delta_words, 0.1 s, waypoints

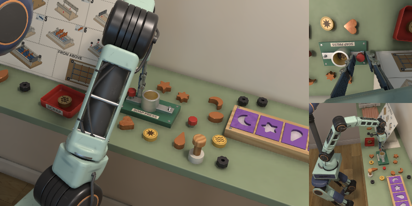R 2 799 1063, 0 100 -1, -99 0 14, 37. Camera 1794, 6 62 78, 100 -9 0

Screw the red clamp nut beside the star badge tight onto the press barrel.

R up 2 away 1 tipaway 1 ccw 5 close 37
